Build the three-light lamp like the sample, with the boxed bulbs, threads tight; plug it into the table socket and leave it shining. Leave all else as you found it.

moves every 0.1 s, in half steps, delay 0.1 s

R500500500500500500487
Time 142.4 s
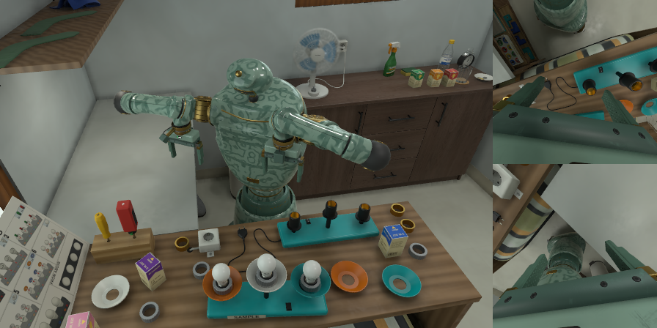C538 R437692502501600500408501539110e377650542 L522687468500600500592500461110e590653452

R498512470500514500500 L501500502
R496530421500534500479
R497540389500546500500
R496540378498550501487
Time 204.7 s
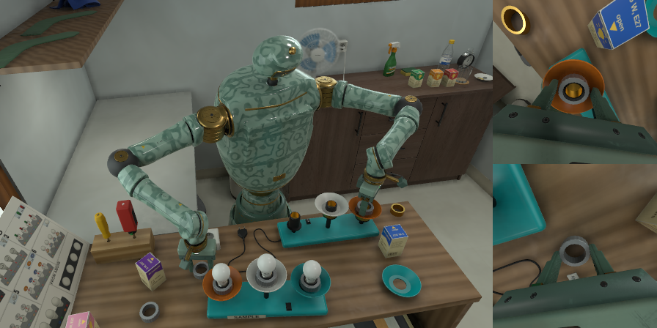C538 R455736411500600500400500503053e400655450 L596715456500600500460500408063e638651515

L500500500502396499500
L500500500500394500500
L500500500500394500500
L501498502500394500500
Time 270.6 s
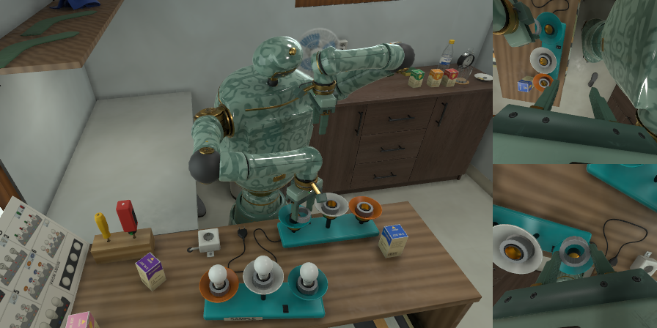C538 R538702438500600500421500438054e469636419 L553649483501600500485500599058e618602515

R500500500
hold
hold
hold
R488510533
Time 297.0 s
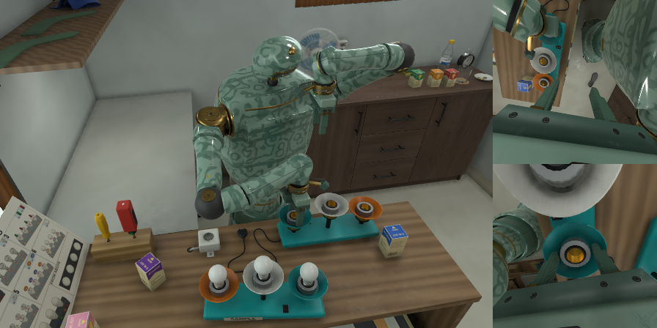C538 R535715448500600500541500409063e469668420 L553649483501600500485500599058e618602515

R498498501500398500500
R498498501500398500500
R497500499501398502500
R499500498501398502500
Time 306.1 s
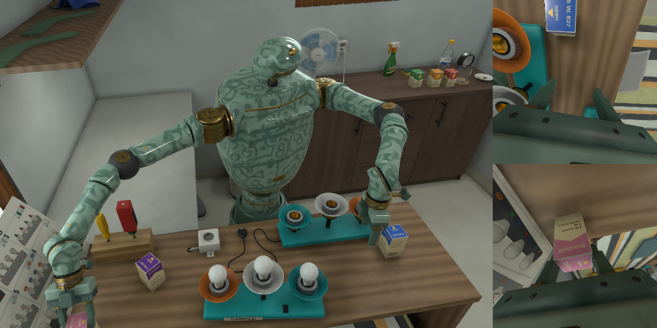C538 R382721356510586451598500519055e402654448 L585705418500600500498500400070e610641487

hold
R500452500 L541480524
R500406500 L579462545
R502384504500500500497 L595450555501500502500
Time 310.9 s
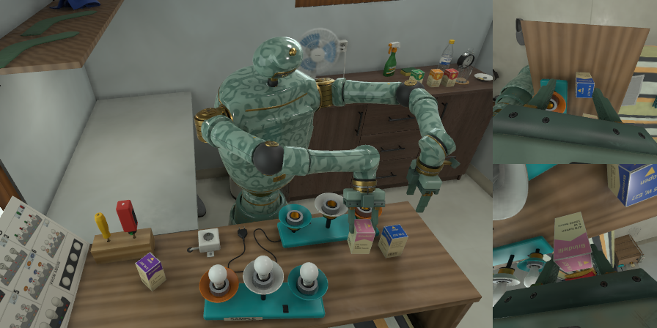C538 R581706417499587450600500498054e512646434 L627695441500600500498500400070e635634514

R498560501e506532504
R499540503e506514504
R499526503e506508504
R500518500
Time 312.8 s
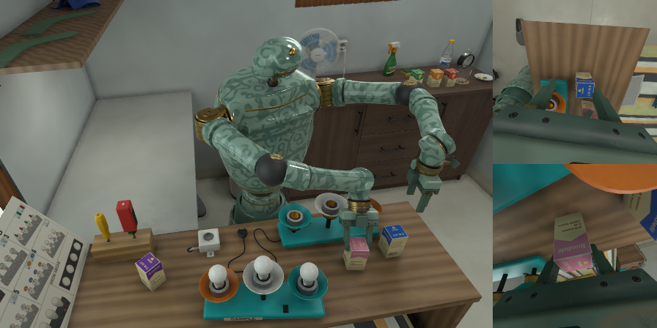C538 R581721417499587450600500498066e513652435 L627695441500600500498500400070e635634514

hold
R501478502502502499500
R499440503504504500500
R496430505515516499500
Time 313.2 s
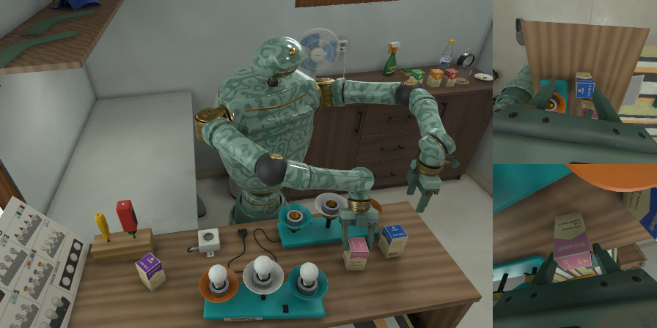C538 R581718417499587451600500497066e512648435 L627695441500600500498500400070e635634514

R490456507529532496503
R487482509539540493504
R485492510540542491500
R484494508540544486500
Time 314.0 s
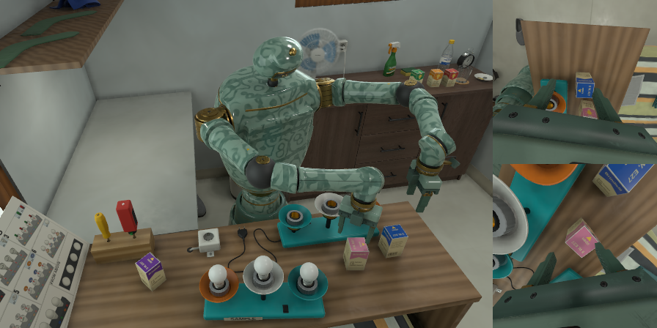C538 R576708420502600503582500443074e501653427 L627695441500600500498500400070e635634514

R489498505532542470500
R489498505529542469504
R491498505526542467500
R492498502524544463500 L474488489
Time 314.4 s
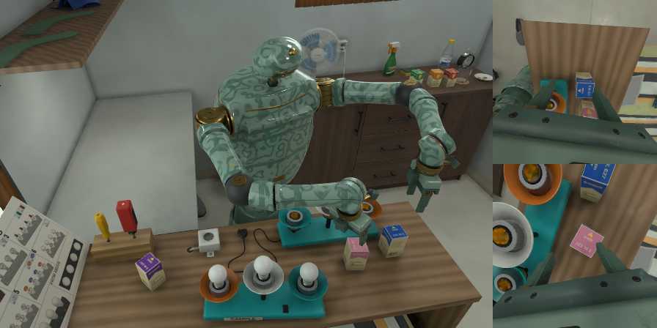C538 R573708421529593521559500420078e484665422 L627695441500600500498500400070e635634514

R494498501520544460500 L432472467
R492500497518542460500 L400464450
R491500496515542459500 L390466444
R495504496510542459500 L389480444
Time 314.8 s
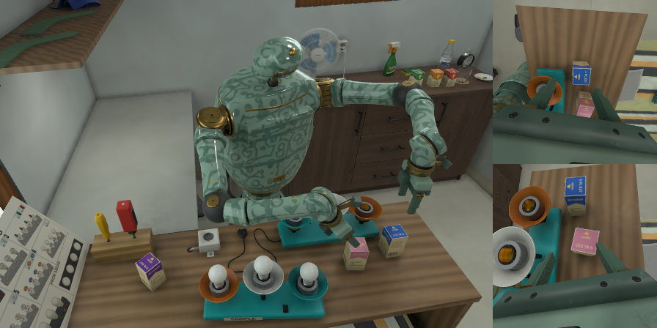C538 R572708420561577519530500405078e467682425 L611690433500600500498500400070e626631502

R500506496507542456500 L390498446
R500510496503536462500 L400530450
R499516498502524477500 L420566458
R502518499501512488500 L450582472
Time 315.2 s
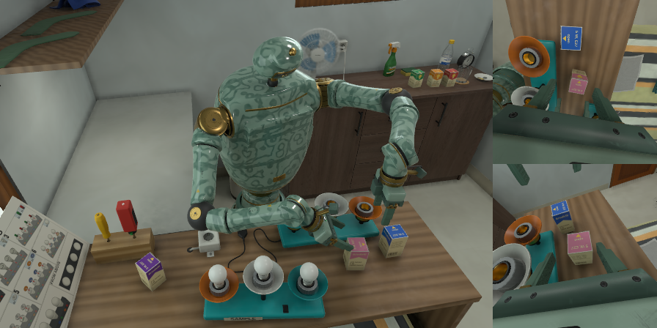C538 R571710419583556501501500400078e456697433 L588693421500600500498500400070e611635489

L478574489
R501502502499502498500 L496550497
L500520500
hold
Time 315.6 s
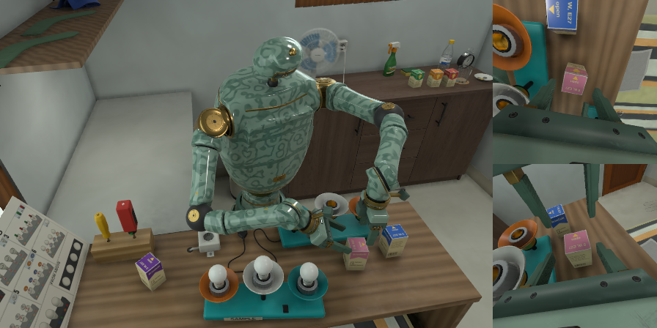C538 R571711419585553498497500400078e456699435 L584706418500600500498500400070e609642486

hold
L501500502
hold
hold
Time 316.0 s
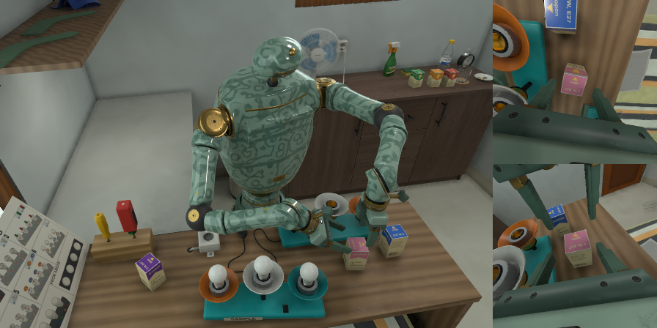C538 R571712418585553498497500400078e456699435 L584706418500600500498500400070e610642486

hold
R512524501500498500497
R522548500
R524558499500498500497
R521554498
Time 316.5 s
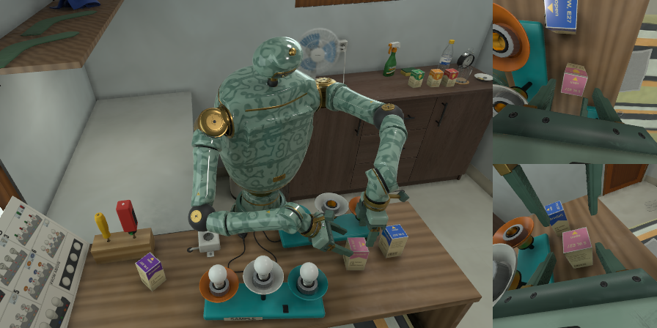C538 R574718418585553499498500400072e459702437 L584706418500600500498500400070e610642486

R518540500
R514526502
R512522501
R510518502
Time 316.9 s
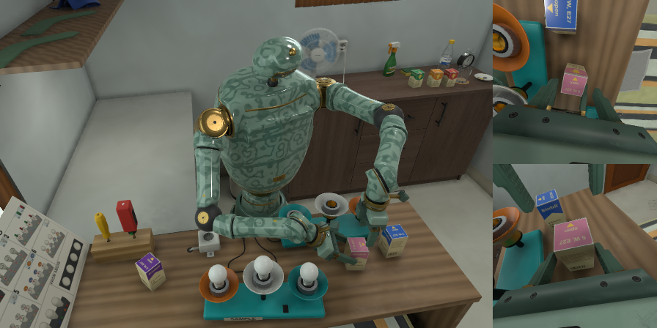C538 R578727418585553499499500400072e463705440 L584706418500600500497500400070e610642486

R505510502
hold
hold
R500498500500500500497
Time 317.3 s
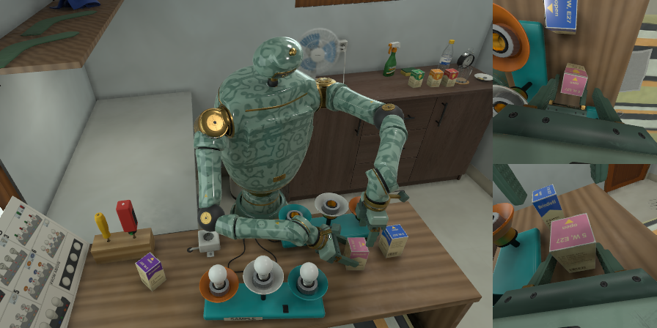C538 R579729418585553499499500400072e464706440 L584706418500600500497500400070e610642486

hold
R501498502500500500497
hold
R498498501500500500497
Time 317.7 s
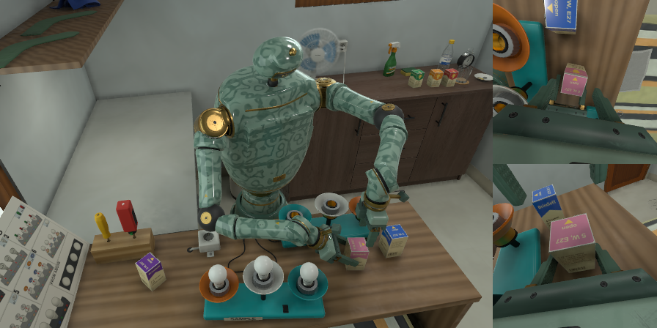C538 R579729418585553499499500400066e464705440 L584706418500600500498500400070e610642486

R498500501
R500500500500500500497
hold
R501498502500500500497
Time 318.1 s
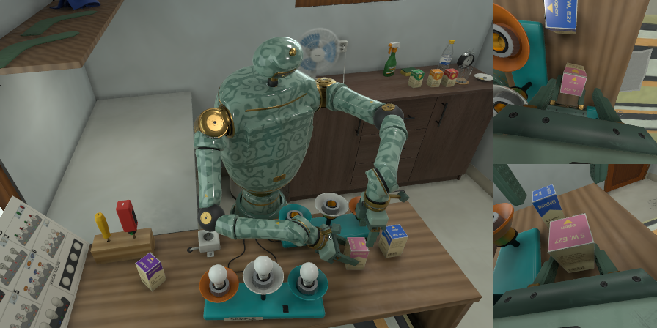C538 R579729418585553499499500400060e464705440 L584706418500600500498500400070e610642486

R499498503
R499498503500500500497
hold
R500500500500500500497
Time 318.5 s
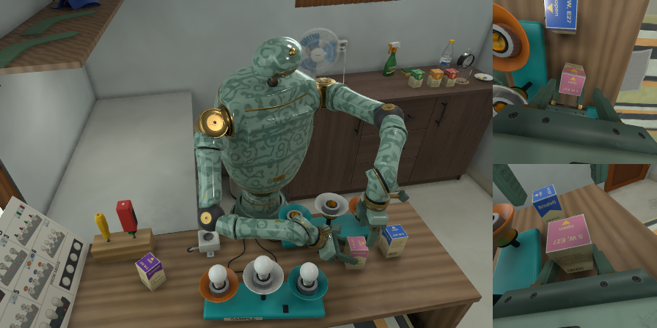C538 R579729418585553499499500400055e464706440 L584706418500600500498500400070e610642486

hold
R500500500500500500497
hold
hold
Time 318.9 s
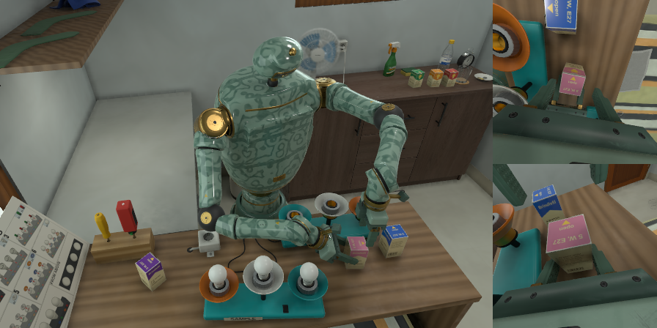C538 R579729418585553499499500400054e464705440 L584706418500600500498500400070e610642486

L498530505502498499493
R498500501500500500497 L497558508502498499492
L497552504
L500532500
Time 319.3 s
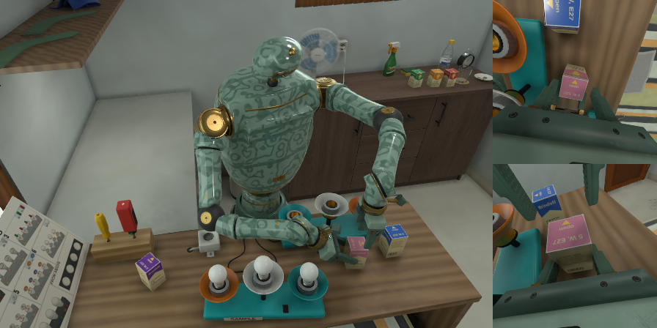C538 R579729418585553499499500400054e464706440 L583714419500600501498501400062e610647486

L500518500
L499512503
hold
L500500500
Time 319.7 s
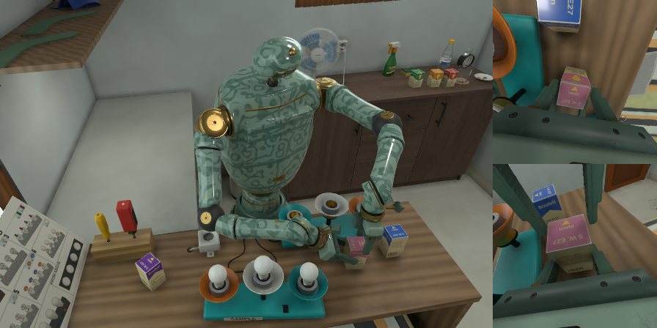C538 R579729418585553499499500400054e464706440 L583718419500600501498501400062e610649486

hold
L498498501500498500490
hold
hold
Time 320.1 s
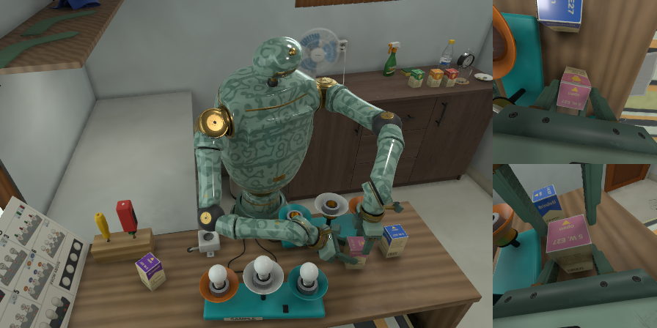C538 R579729418585553499499500400054e464706440 L583718419500600501499501400054e610649486

hold
hold
L500498500500500500497
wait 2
L498486501
L496474502
L492466502
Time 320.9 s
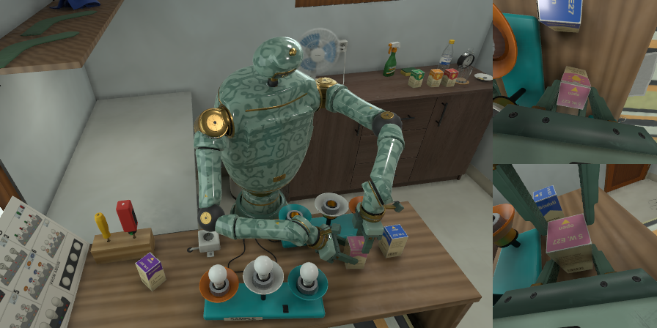C538 R579729418585553499499501400054e464705440 L583716419500600500499500400055e610647486

L487470502
L483474502
L479476502500500500507
L474478502500500500506
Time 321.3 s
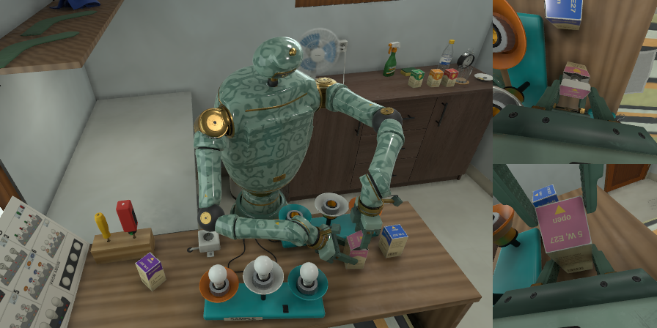C538 R579729418585553499499500400054e464706440 L580710419501600501499501400055e608644485

L472484503
L471490501
L470494502
L470498502
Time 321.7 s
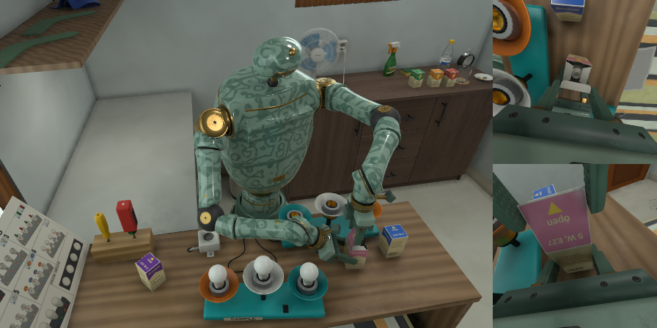C538 R579729418585553499499500400054e463706440 L574708419501600500499500400055e605642484

R503498501500500500500 L472502503
L481504503
L492504502
hold
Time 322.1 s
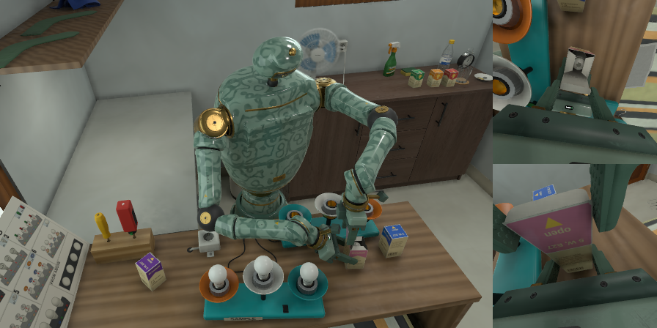C538 R579729418585553499499500400054e463706440 L570707419501600500499500400055e604642483

hold
L501502502501500502510
hold
hold
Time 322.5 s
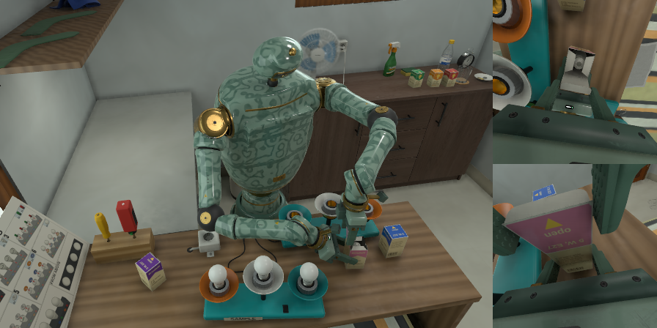C538 R579729418585553499499500400054e464706440 L570708419501600501499501400064e604643483

hold
L501496502500502500497
L507474501497514499500
L516452501495530496493
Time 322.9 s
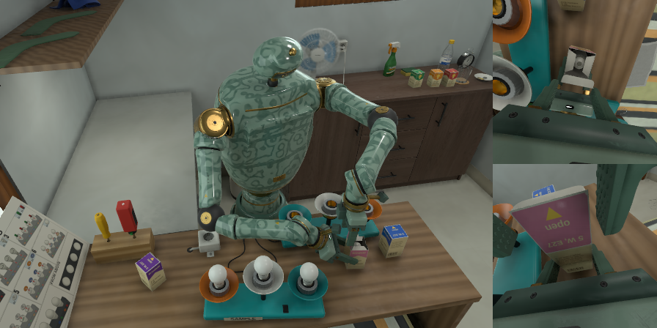C538 R579729418585553499499500400054e464706440 L571706419501600500495500400061e604641484

L526462502493550495500
L530486502491566491494
L536498500490574489500
L535498498491576491493
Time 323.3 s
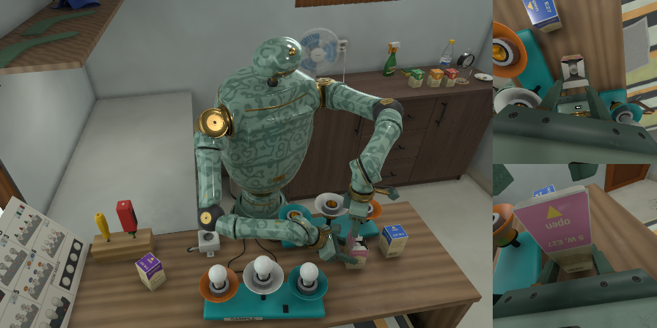C538 R579729418585553499499500400054e464706440 L577701419505600493451496413048e609636487

L533498499489576492500
L533500499488574490494
L533500499488574490500
L533500499491574491493
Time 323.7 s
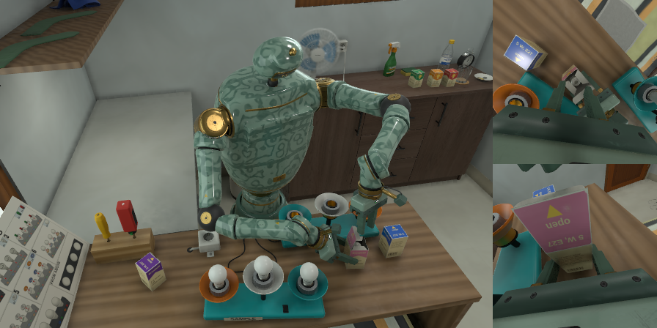C538 R579729418585553499499500400054e464706440 L585701419505598482411496455035e617636493

L530502501491576491500
L524508499489570492500
L515532499493544495500
L507556501
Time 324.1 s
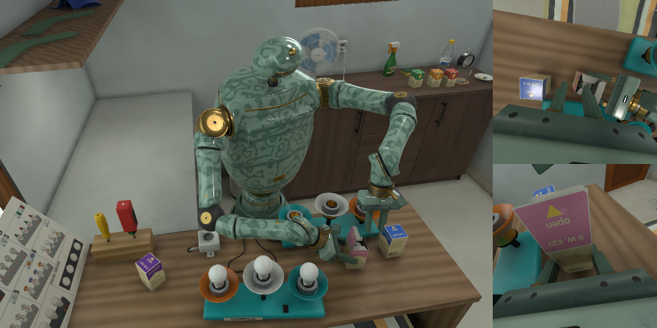C538 R579729418585553499499500400054e464706440 L590704419500597475400500501028e623638497

L498562501
L489554501
L474524502
L463494503
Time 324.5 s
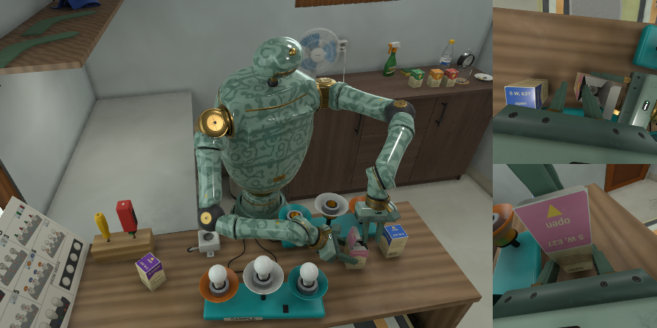C538 R579729418585553499499500400054e464706440 L587715419500597475400500501028e622644495

L459480503
L461484502
L476506501
L489524501
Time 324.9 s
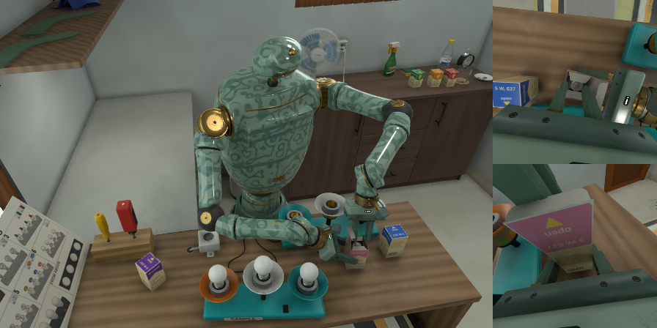C538 R579729418585553499499500400054e464706440 L580713419500597475400500501028e619643493

L498520501
hold
hold
hold
L500500500
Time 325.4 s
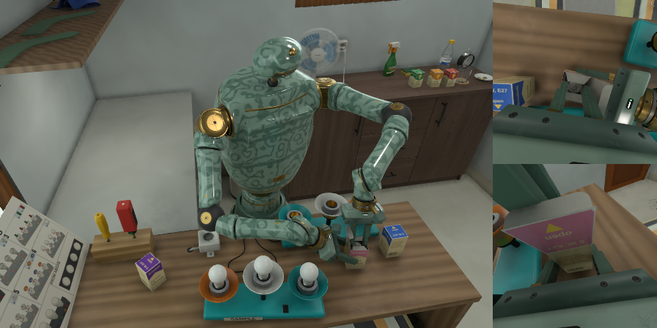C538 R579729418585553499499500400054e464706440 L580716419500597475400500501028e619644492

L499504498499500498500
L497508499
L497510499
L499512503
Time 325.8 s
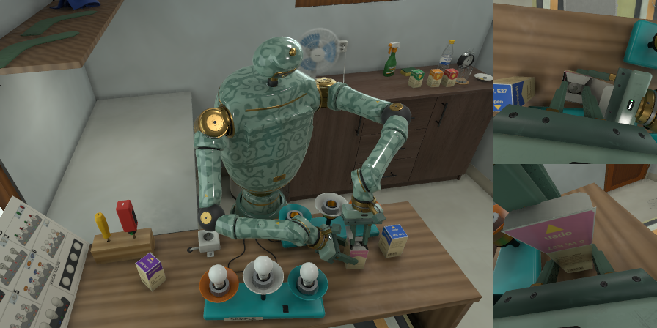C538 R579729418585553499499500400054e464705440 L579717419501597475400501501028e618645492

L501506506501502502500
L500506509509500500500
L500508504522500500500
L499508503531500500500
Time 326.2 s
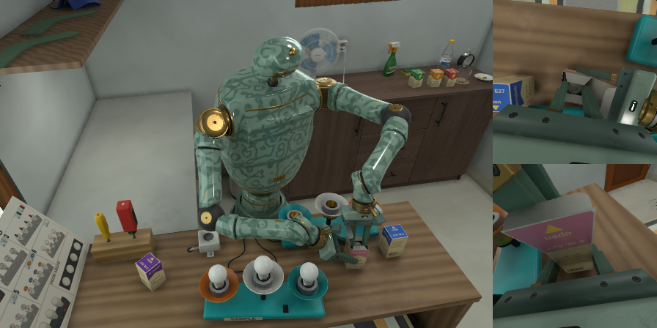C538 R579729419585553499499500400054e464706440 L580718419500598482400500502028e616645490

L498508501530500498500
L496508502524500499500
L498508501513500500500
L500510500
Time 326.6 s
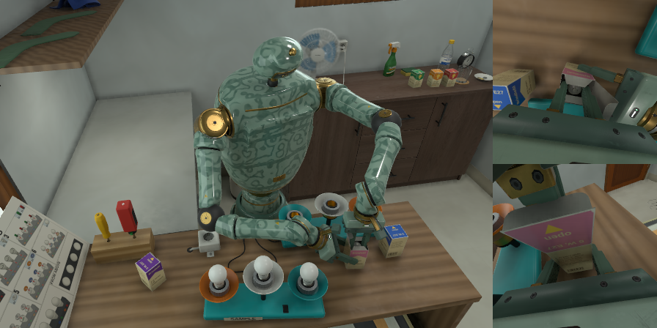C538 R579729418585553499499500400054e464706440 L579720419500600500400500502028e607646485

L500510500
L499508498
L499504498
hold
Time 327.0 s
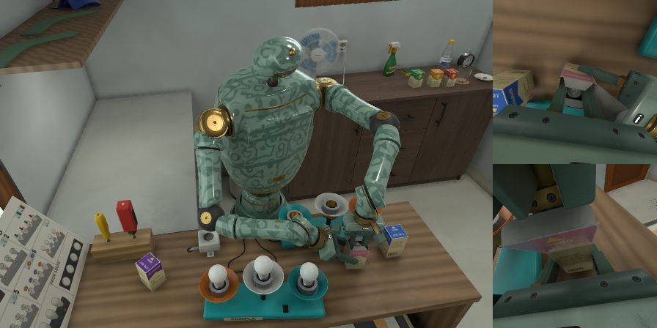C538 R579729418585553499499500400054e464706440 L579722419500600500400500502028e606648484

hold
L501498502500500500493
hold
hold
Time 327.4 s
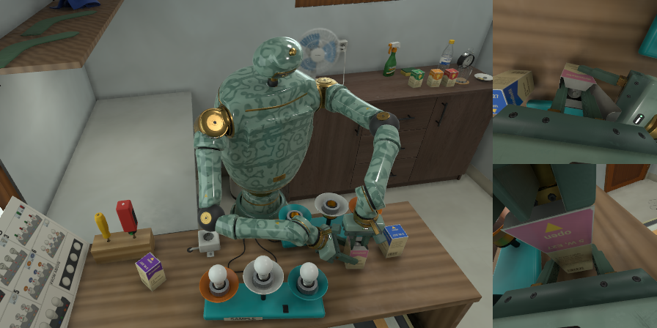C538 R579729418585553499499500400054e464706440 L579722419500600500400500502026e607648484

hold
L500498500498500501494
hold
hold
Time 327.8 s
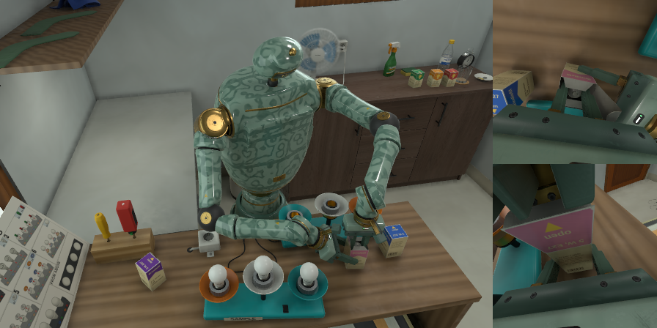C538 R579729418585553499499500400054e464706440 L580722419500600500400500502025e607648485

hold
L498458501
L498414501
L501396502
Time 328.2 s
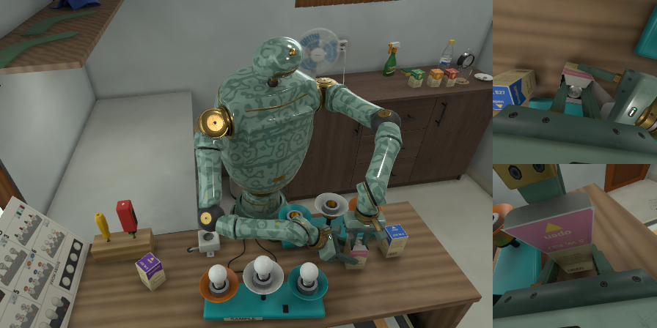C538 R579729418585553499499500400054e464706440 L580713419500600499400500501025e608642485

L505400502
R500500500 L513402503
L513404503
L487416502
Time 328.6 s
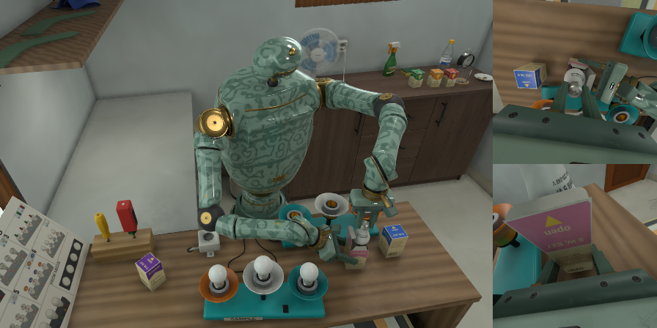C538 R579729418585553499499500400054e464706440 L582692419500600500400500501025e607630488

L456436502
L434470502
L429500502
L462518501
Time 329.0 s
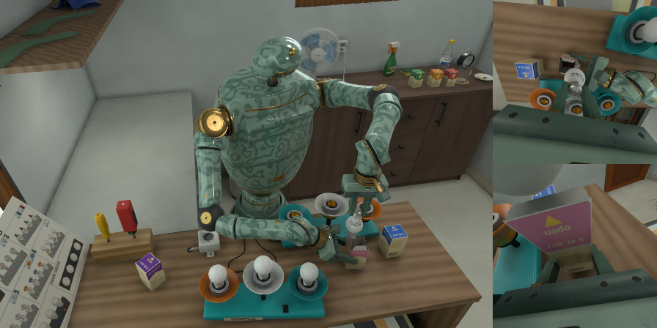C538 R579729418585553499499500400054e464706440 L570684419501600500400501501025e600626486

L505522502
L537516502
L549508500
L548508498
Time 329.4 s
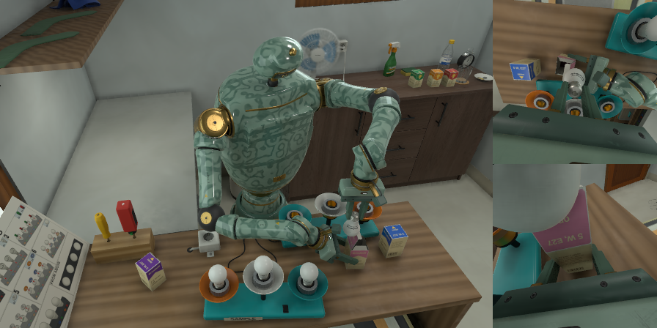C538 R579729418585553499499500400054e464706440 L575688419500600500400500501025e604628487

L540512500
L534514501
L528514502
L527520500
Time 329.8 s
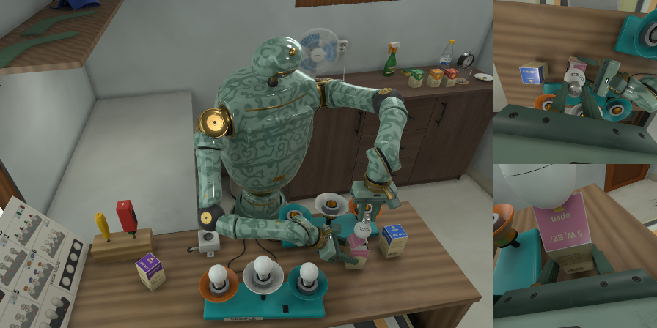C538 R580729418585553499499500400054e464705440 L582690419499600500400499502026e608629488

L527526500
L522528500
L515524499
L509512500
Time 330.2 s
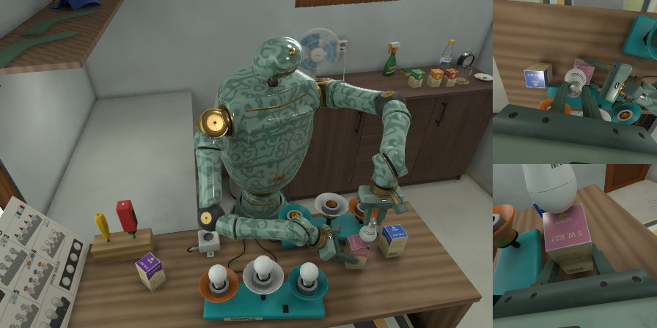C538 R579729418585553499499500400054e464706440 L587695419500600500400500501026e609632488

L505508502
L505508502
L505508502
L504508500
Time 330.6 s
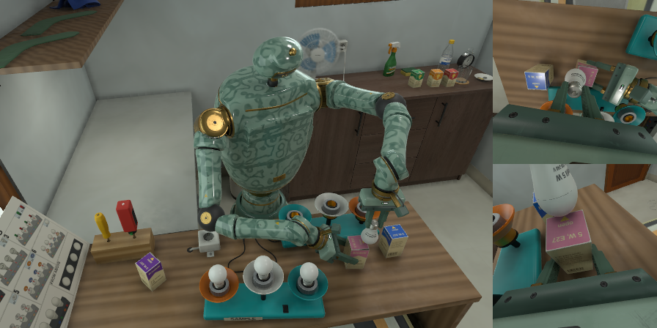C538 R579729418585553499499500400054e464706440 L588697419500600500400500501026e610633489

L504506500
L503504501
hold
hold
